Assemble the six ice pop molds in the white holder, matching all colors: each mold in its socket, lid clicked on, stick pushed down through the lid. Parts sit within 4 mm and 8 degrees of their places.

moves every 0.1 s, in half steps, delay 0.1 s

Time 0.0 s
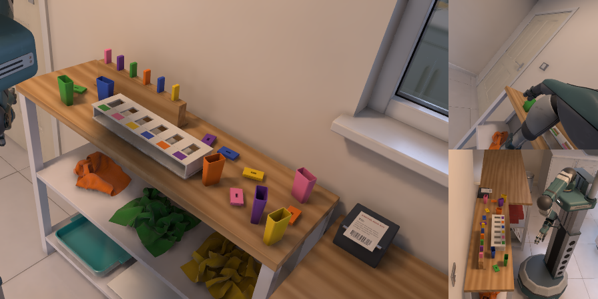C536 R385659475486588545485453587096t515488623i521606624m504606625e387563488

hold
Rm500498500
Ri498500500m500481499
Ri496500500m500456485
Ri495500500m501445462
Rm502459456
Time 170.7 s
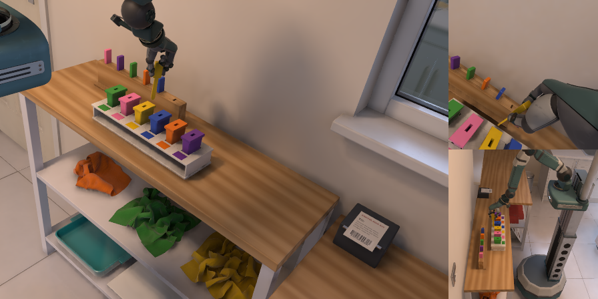C536 R474635521491599509566499575006t527533623i515563625m507545563e450499471

hold
Rt495522491i504479492
R499498498t494519493i503481493
Rt494517494i503482494
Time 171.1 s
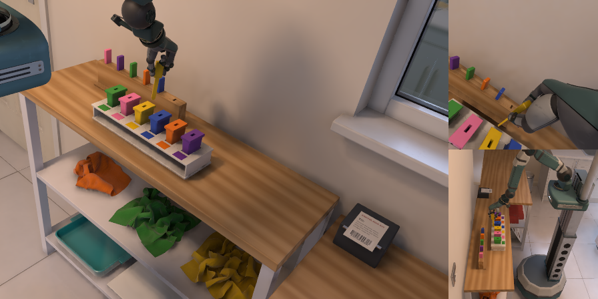C536 R474635521491599509566499575006t526533623i515564625m507545563e450499471

R500498500t494516495i503484495
Rt495515495
Ri503485495
Ri502485495
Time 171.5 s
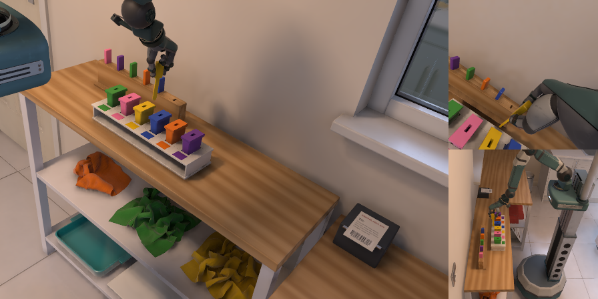C536 R474635521491599509566499575008t521532624i516565625m507545563e450499471

Rt499515495
Rt499514495
R500500500499498498500t498513496i502486496
R495498504501488489500t498511497i502488497
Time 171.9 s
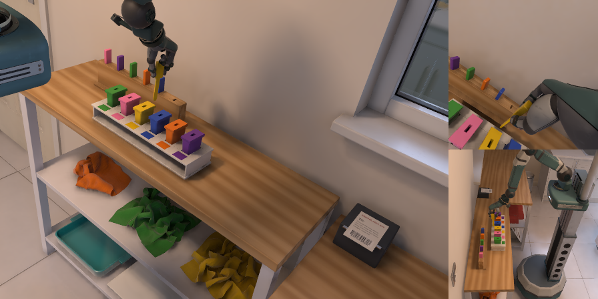C536 R474635521491599509566499575008t520532624i515565625m507545563e450499471

R488498508501478483500t498510497i502490497
R484498509500474479500t499509497
R485500507499478484500t500508498i502491498
R491500505499488490500t500508498i501492498
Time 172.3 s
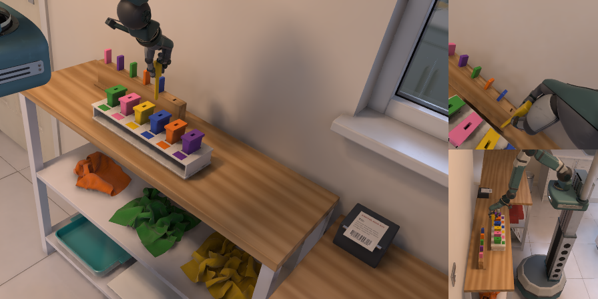C536 R472635522502600509552491585009t518531624i516565625m507545563e448500472

hold
Rt500508498
R500500500500500500500i501493498
R496500495
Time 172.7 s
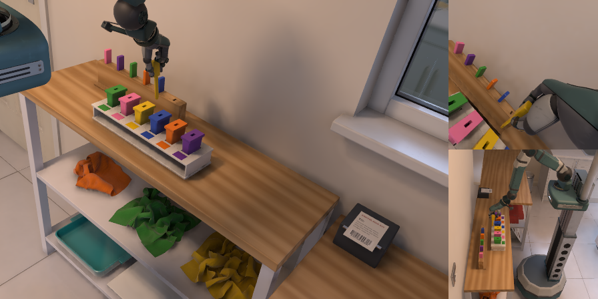C536 R472635522504600509551490586009t518531624i515565625m507545563e448500472

R482502474500504506500
R468502455499510511500
R469502459501508510500t500507498
R480504475500504506500
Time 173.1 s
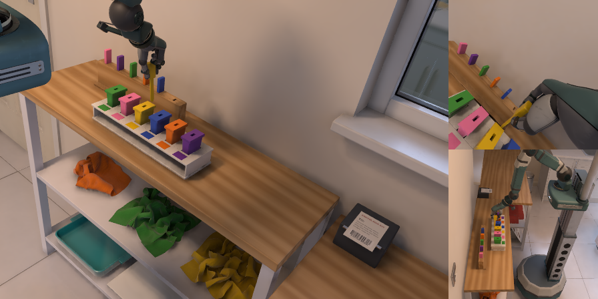C536 R467635516500600509554493584009t518531624i515565625m507545563e447498472

R492508488499502502500
R499510496
R502510499
R500510500
